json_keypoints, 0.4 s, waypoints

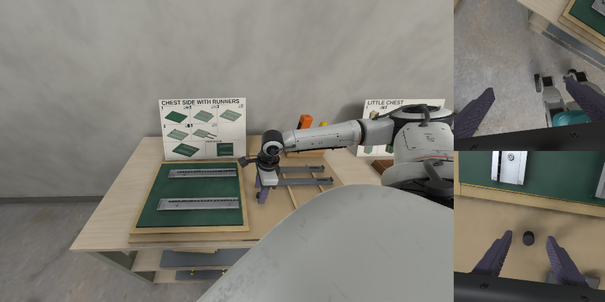R 324 -374 828, 0 0 -100, 80 -61 0, 62. L 330 240 1146, 0 0 -100, 0 -100 0, 128. Base. Head -39 41. Camera 136 -53 1359, 59 -47 -66, -63 -78 0
{"right": {"points": [324.0, -373.5, 947.9, 291.6, -349.0, 827.8, 356.8, -398.6, 828.0]}, "left": {"points": [329.7, 239.8, 1266.0, 329.8, 165.7, 1146.0, 329.6, 313.7, 1145.9]}, "base": [0.0, 0.0, 0.000], "head": [-0.676, 0.720]}

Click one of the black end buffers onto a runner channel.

{"right": {"points": [324.0, -373.5, 947.5, 307.5, -361.1, 827.5, 340.8, -386.4, 827.6]}, "left": {"points": [329.8, 239.7, 1265.9, 330.0, 165.6, 1145.9, 329.8, 313.6, 1145.8]}, "base": [-0.3, 0.0, 0.000]}
